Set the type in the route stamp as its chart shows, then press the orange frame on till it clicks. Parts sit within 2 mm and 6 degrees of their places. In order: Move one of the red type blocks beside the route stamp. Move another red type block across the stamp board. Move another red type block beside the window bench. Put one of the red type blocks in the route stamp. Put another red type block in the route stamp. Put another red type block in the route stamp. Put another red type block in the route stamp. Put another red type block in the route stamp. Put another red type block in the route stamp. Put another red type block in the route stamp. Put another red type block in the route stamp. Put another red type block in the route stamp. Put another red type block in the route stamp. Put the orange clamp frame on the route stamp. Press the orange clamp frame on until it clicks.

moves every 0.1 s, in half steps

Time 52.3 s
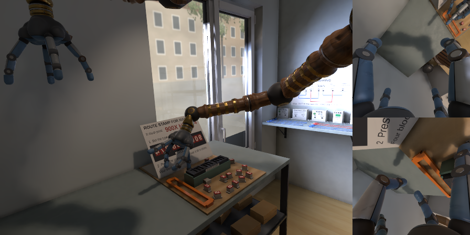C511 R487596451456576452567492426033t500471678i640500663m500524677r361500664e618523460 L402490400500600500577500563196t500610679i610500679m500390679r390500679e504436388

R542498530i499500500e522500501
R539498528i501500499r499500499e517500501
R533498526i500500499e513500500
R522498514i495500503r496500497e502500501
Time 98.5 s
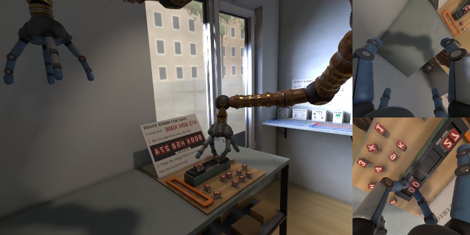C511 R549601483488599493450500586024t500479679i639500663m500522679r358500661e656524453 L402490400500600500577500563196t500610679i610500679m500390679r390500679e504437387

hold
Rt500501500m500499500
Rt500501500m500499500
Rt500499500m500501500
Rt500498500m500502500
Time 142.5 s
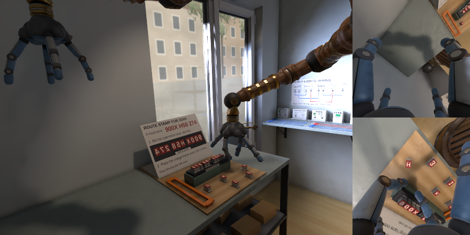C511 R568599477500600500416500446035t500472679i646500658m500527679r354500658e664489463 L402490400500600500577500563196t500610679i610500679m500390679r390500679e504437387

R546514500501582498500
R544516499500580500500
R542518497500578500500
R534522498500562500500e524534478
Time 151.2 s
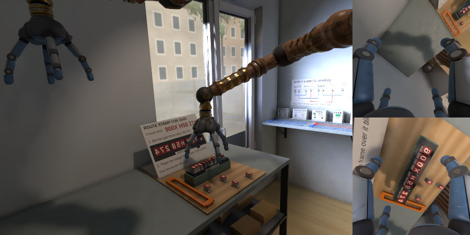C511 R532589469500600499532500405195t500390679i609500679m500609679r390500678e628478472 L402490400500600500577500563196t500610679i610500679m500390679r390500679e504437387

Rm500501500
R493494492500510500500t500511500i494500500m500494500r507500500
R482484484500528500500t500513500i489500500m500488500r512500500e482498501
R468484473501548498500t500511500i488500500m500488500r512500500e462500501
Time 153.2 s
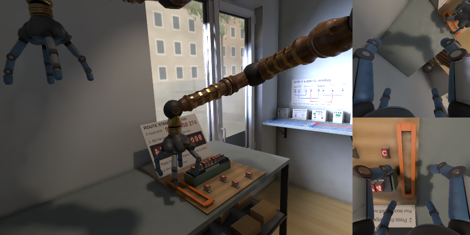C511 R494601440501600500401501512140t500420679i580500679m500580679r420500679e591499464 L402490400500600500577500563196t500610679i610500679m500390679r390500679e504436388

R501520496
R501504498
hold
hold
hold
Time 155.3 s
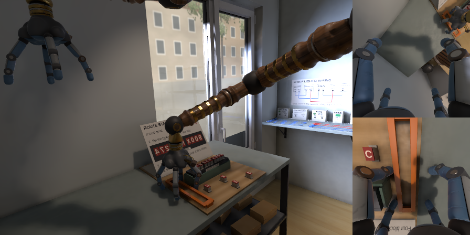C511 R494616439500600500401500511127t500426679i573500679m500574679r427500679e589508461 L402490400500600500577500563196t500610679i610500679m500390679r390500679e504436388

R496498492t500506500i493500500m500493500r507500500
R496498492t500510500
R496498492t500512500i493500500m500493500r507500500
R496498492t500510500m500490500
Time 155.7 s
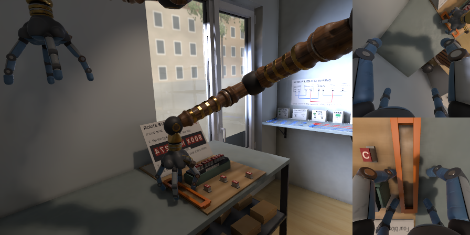C511 R493616438500600500401500511110t500437679i566500679m500566679r434500679e588508460 L402490400500600500577500563196t500610679i610500679m500390679r390500679e504437388

R498498493t500505500i493500500m500493500r507500500
R499498492t500504500m500495500
R497498490i495500500m500495500r505500500
Rt500501500i499500500m500499500r501500500
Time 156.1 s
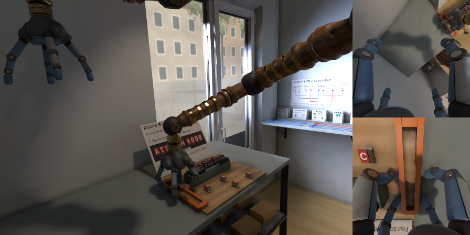C511 R492616437500600500401500511095t500443679i560500679m500558679r441500679e587508460 L402490400500600500577500563196t500610679i610500679m500390679r390500679e504436388

Rt500504499i494500499m500494499r505500499
Rt500508499i489500498m500489498r511500498
Rt500511497i484500496m500484496r516500496
Rt500497501i502500501m500503501r499500501
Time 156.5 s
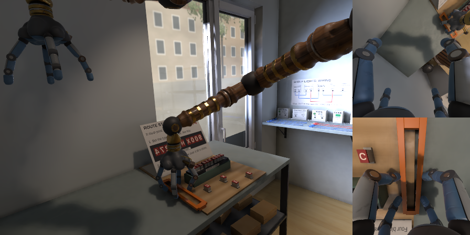C511 R492616436500600500401500511081t500449678i551500677m501550678r449499677e587508460 L402490400500600500577500563196t500610679i610500679m500390679r390500679e504436388

Rt500494501i506500502m499507502r494501502
Rt500491502i510499502m499511502r490501502
Rt500495500i506500500m500507500r494500500
Rt500498500i502500500m500503500r498500500
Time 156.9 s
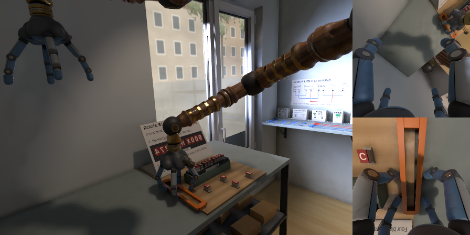C511 R492616436500600500401500511098t500441679i559500679m500559679r441500679e587508460 L402490400500600500577500563196t500610679i610500679m500390679r390500679e504436388

R502500497
R509500489m500499500
R516500479
R520500477
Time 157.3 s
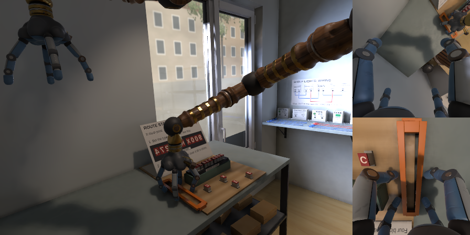C511 R494617434500600500401500511099t500441679i559500679m500559679r441500679e588509460 L402490400500600500577500563196t500610679i610500679m500390679r390500679e504436388

R520500477500502500500e502500501
R512500484e497498500
Re494500498
hold
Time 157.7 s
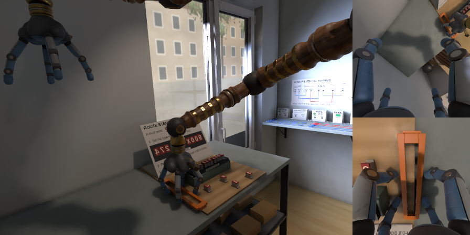C511 R496617432500600500401500512098t500441679i559500679m500559679r441500679e589508461 L402490400500600500577500563196t500610679i610500679m500390679r390500679e504437388

Rt500503500i497500500m500497500r503500500
Rt500505500i494500500m500494500r505500500
Rt500505500r505500500
Rt500505500i494500500m500494500r505500500
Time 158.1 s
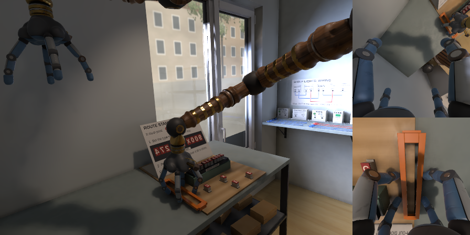C511 R496617432500600500401500512089t500445679i554500679m500554679r444500679e589508461 L402490400500600500577500563196t500610679i610500679m500390679r390500679e504437388

Rt500505500i494500500m500494500r505500500
Rt500505500i494500500m500494500r505500500
Rt500500499i499500500m500499500r506500500
Rt500500499
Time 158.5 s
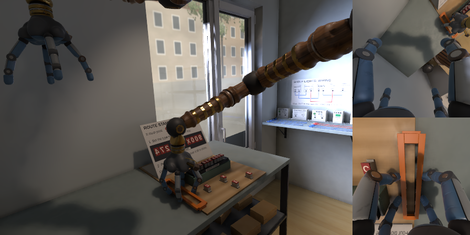C511 R496617432500600500401500512082t500448679i551501680m500551680r447500679e589508461 L402490400500600500577500563196t500610679i610500679m500390679r390500679e504436388

Rt500506499i493499498m500493498r506500499
Rt500510498i486499496m500487496r511500497
Rt500513497i481499494m499482494r516500495
R501494498i483498495r516500495
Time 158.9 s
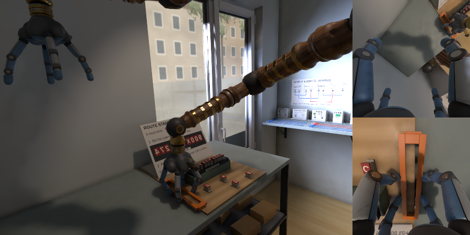C511 R496617432500600500401500512077t500451679i549502679m501547678r449499679e589508461 L402490400500600500577500563196t500610679i610500679m500390679r390500679e504437388

R501488498m498486496r515501496
R501480498i484496495r514503496
R501476498
R501482498
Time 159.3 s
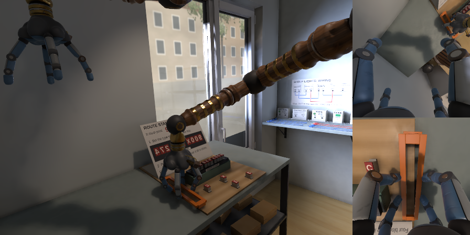C511 R496613432500600500401500512076t500451679i548502679m501547678r450498678e590506461 L402490400500600500577500563196t500610679i610500679m500390679r390500679e504436388

hold
R500498497
Ri484494495r513504496
hold
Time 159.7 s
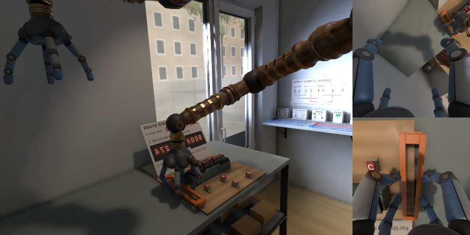C511 R496613432500600500401500512076t500451679i548502679m501547678r450499678e590506462 L402490400500600500577500563196t500610679i610500679m500390679r390500679e504436388

hold
R505472504501508498500
R510444510501520498500
R523424525503542500500i484494495m496487496r513505496
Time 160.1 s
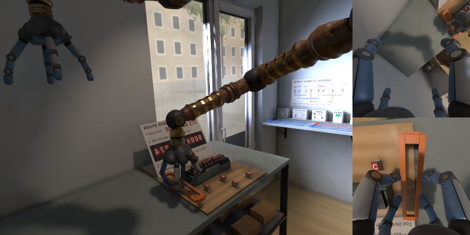C511 R497607433500600500402500519076t500451679i548502679m502547678r450499678e591504463 L401490400500600500577500563196t500610679i610500679m500390679r390500679e504436388

R538422542503562500500e549470522
R552440557501572498500e563480520
R561462565498576499500i484493495e569494515
R569480571498580499500e580506511
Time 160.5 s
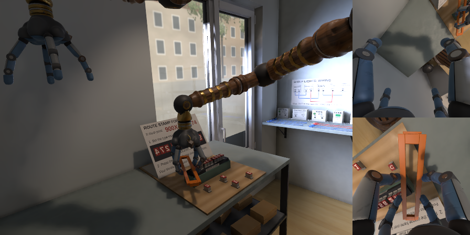C511 R507594444501600501424500565076t500451679i548501679m502547678r450499678e606499467 L402490400500600500577500563196t500610679i610500679m500390679r390500679e504436388

R574488574500582500500e586512506
R577494577500582500500e587514501
R577494577500582500500e582512498
R567502567500574500500i484492495m495487497r513506496
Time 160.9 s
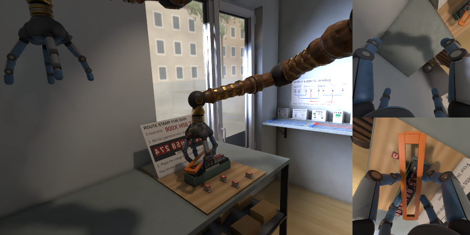C511 R524593462500600500477500597076t500451679i548501679m502547678r450499678e626502468 L402490400500600500577500563196t500610679i610500679m500390679r390500679e504437388

R554510554500560500500
R534520531501536498500
R515524514501516498500
R503516500
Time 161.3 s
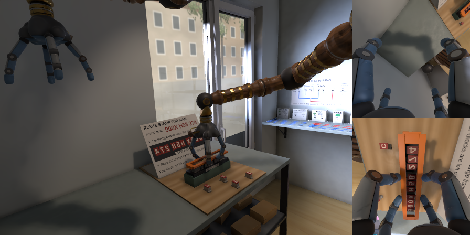C511 R532597470500600499508501600076t500451679i549501679m502547679r450499678e635507466 L402490400500600500577500563196t500610679i610500679m500390679r390500679e504437387

R500504497
Ri484491495
hold
hold
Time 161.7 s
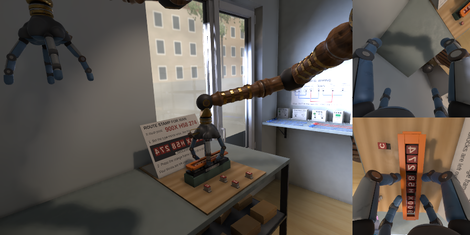C511 R532598470500600500508500600076t500451679i549501679m502547679r450499678e635507466 L402490400500600500577500563196t500610679i610500679m500390679r390500679e504437387

hold
hold
Rm494487496r513506496
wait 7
R500498497502502501500m493487496r513507496
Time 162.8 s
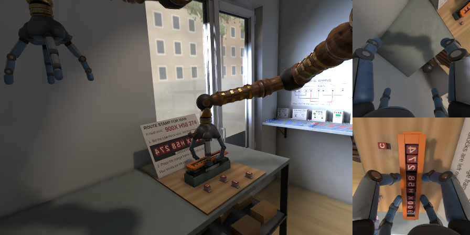C511 R532598470500600500508500600076t500451679i549501679m501547679r450500678e634507466 L402490400500600500577500563196t500610679i610500679m500390679r390500679e504437388

hold
R501498496500502500500
R501498496500502500500
R500500497
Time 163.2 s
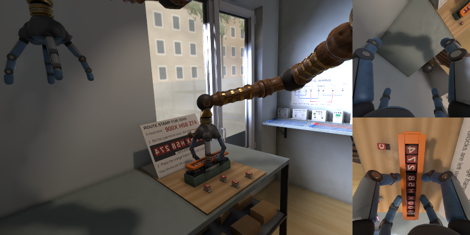C511 R532598470500600500510500600076t500451679i549501679m501547679r450500678e635507466 L402490400500600500577500563196t500610679i610500679m500390679r390500679e504437388

R500502497
R500504497
R500506497
R500508497e494500501
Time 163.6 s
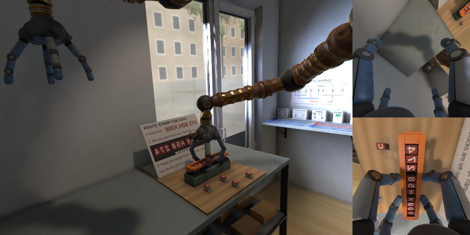C511 R532599470500600500510500600076t500451679i549501679m501547679r450500678e635508465 L402490400500600500577500563196t500610679i610500679m500390679r390500679e504437388

R500508497m492487496
R500508497
R501508496
R501506496
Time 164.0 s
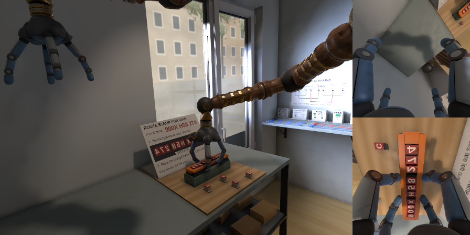C511 R532602470500600500510500600076t500451679i549501679m501547679r450500678e634508465 L402490400500600500577500563196t500610679i610500679m500390679r390500679e504437388

R500506497
R500506497
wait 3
Rt500506498i491496497m496493498r507504498
Rt500501500i499500500m500499500r501500500
Rt500499500i501500500m500501500r499500500
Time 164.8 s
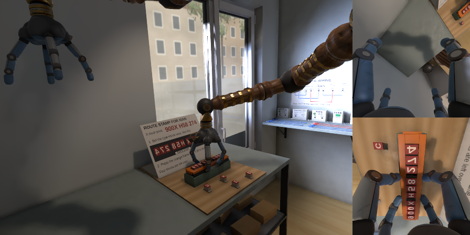C511 R532603470500600500510500600079t500449679i550502679m502549679r448499679e634509465 L402490400500600500577500563196t500610679i610500679m500390679r390500679e504437387

Rt500498500i501499500m500501500r499500500
Rt500498500i502499500m499502500r498501500
Rt500497500i502499500m499503500r497501500
Rt500493500i507498500m498509500r493501500
Rt500494500i507498500
Rt500497500i504499500m499505500r497500500
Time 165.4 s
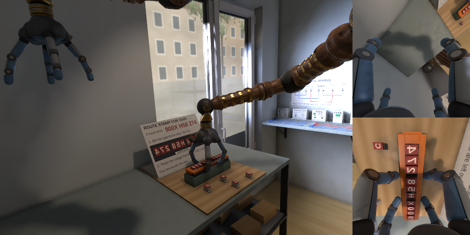C511 R532603470500600500510500600094t500443679i556500679m500556679r442500679e634509465 L402490400500600500577500563196t500610679i610500679m500390679r390500679e504437387

Rm500501500r501500500
R500494497r501500500
R500486497
R501480498
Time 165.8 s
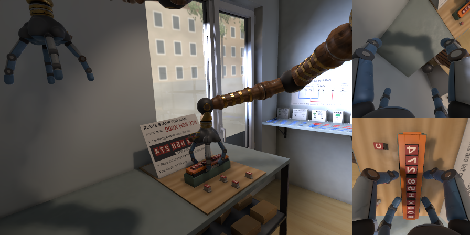C511 R532602470500600500510500600095t500442679i558500679m500558679r443500679e634509465 L402490400500600500577500563196t500610679i610500679m500390679r390500679e504437387

R503478500
R504482501
hold
hold
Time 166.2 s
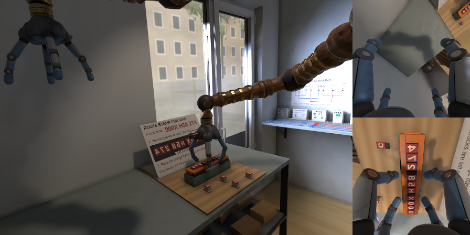C511 R533599470500600500510500600095t500442679i558500679m500558679r443500679e635508465 L402490400500600500577500563196t500610679i610500679m500390679r390500679e504437387

Rt500503500i497500500m500498500r502500500
Rt500508500i492500500m500492500r507500500
Rt500512500i487500500m500488500r512500500
Rt500512500i487500500m500488500r512500500
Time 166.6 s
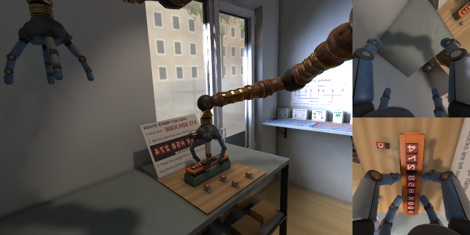C511 R533599470500600500510500600076t500452679i548500679m500549679r451500679e635508465 L402490400500600500577500563196t500610679i610500679m500390679r390500679e504437387

Rt500506500i494500500m500494500r510500500
Rt500505500i495500500m500495500r505500500
Rt500502499i496500499m500497499r502500499
Rt500509497i487500495m500488496r510500496
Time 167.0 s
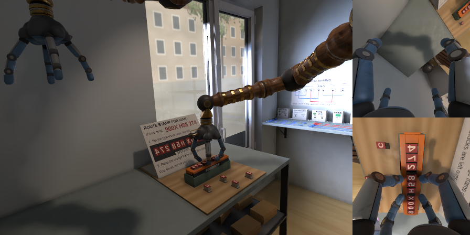C511 R533599470500600500510500600063t500459678i541500679m500542678r459500678e635508465 L402490400500600500577500563196t500610679i610500679m500390679r390500679e504437387

Rt500501500i498500499m500498500r501500500
R500502497t500505499i493500498m500493498r507500498
R500506497t500497501i506500502m500504502r496500502
R500510497t500497501i505500502
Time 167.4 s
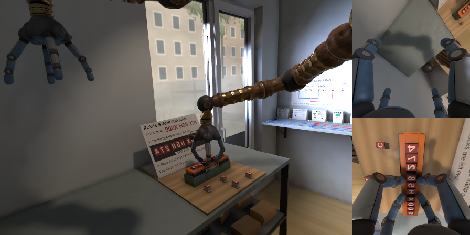C511 R533600470500600500510500600054t500463677i537500677m500537677r462500677e635508465 L402490400500600500577500563196t500610679i610500679m500390679r390500679e504437387

R500512497
R500516497e490504500
R500520497t500496502i504500502m500505502r496501502
R500522497t500495502i505500502m500506502
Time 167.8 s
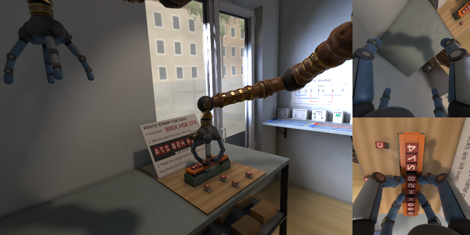C511 R533600470500600500510500600055t500462677i537500677m500537677r462500677e635508465 L402490400500600500577500563196t500610679i610500679m500390679r390500679e504437388

Rt500494503i506500503m500507503r495501503
Rr494501503
Rt500493503i507500503m500508503
R501518496t500490503i510500503m500511503r491501503
R501510496t500483503i517499503m500518503r484501503
R501496496t500487503i513499503m500514504r488501504
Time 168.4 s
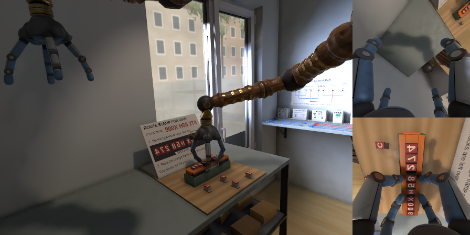C511 R532600470500600500510500600072t500453680i544500679m500545679r456500679e635508466 L402490400500600500577500563196t500610679i610500679m500390679r390500679e504437387

R502478497t500485502i517500502m500517503r484501503
R507456498t500494499i518500500m500512500r482500501
R520442497t500497498i507500499m500504498r492500498e517468508
R538444496i499500499m500499498r500499498
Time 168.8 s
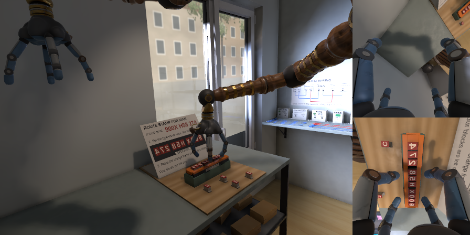C511 R535591471500600500510500600093t500444679i560500680m500557679r441501680e638504466 L402490400500600500577500563196t500610679i610500679m500390679r390500679e504437387

R561454499t500501499i495500499m500497499r504499498
R582462502
R590466504r502500500e582474485
R595466505i499500500e582468482
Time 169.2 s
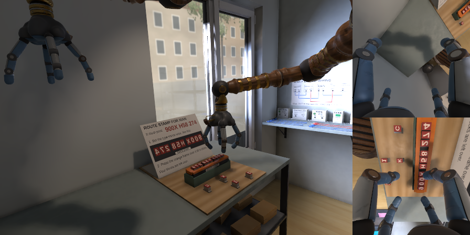C511 R553582472499600500510500600090t500445679i556500679m500555679r445500679e655498464 L402490400500600500577500563196t500610679i610500679m500390679r390500679e504437387

R593464504
R592466502
R576472500
R554480501
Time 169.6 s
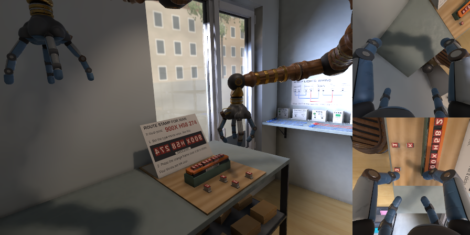C511 R571576472499600500510500600090t500445679i555500679m500555679r445500679e673493458 L402490400500600500577500563196t500610679i610500679m500390679r390500679e504437387

R527490501
R508496499
hold
hold
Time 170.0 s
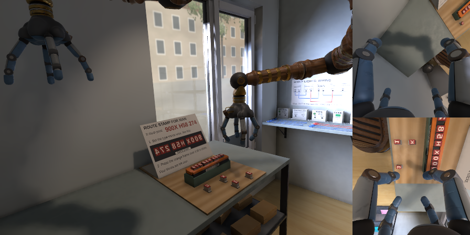C511 R574575473500600500510500600090t500445679i555500679m500555679r445500679e676492456 L402490400500600500577500563196t500610679i610500679m500390679r390500679e504437387

hold
hold
hold
hold
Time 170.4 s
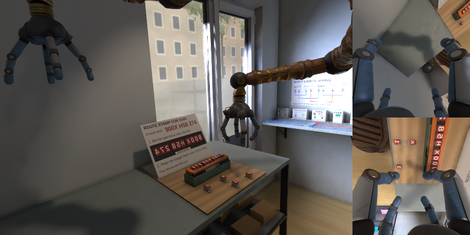C511 R574575473500600500510500600090t500445679i555500679m500555679r445500679e676492456 L402490400500600500577500563196t500610679i610500679m500390679r390500679e504437387

hold
hold
hold
hold
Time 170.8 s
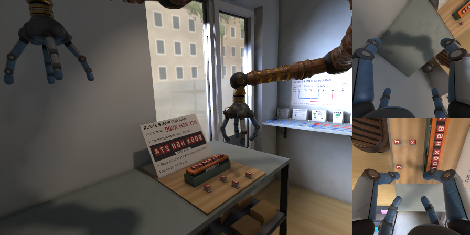C511 R574575473500600500510500600090t500445679i555500679m500555679r445500679e676492456 L402490400500600500577500563196t500610679i610500679m500390679r390500679e504437387

hold
hold
hold
hold
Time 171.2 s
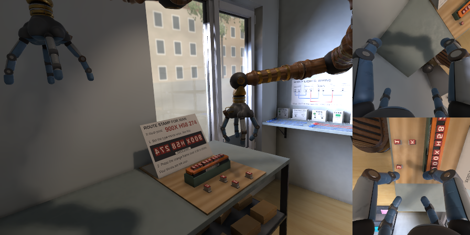C511 R574575473500600500510500600090t500445679i555500679m500555679r445500679e676492456 L402490400500600500577500563196t500610679i610500679m500390679r390500679e504437387

done
